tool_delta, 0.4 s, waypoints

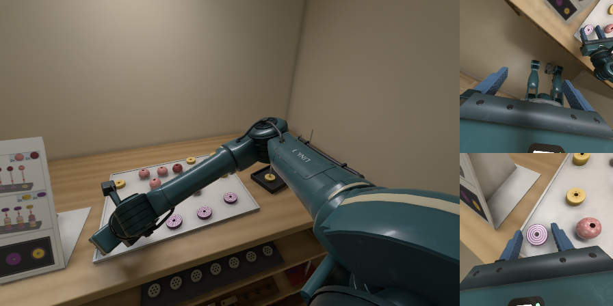R -297 424 311, -62 71 33, 47 0 88, 58. L -363 129 53, 0 100 0, 75 0 66, 110. Base. Head -41 31. Camera 452, 0 51 86, 100 0 0

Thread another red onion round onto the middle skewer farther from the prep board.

R498500501500500500500 L500500500 E500500
